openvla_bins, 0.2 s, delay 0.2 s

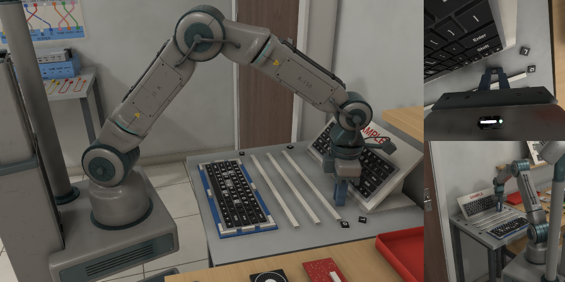R 305 137 837, 5 89 45, -13 45 -88, 16. Base. Camera 518, -5 -90 -44

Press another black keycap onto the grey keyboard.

118 116 128 129 139 134 28 128 128 128
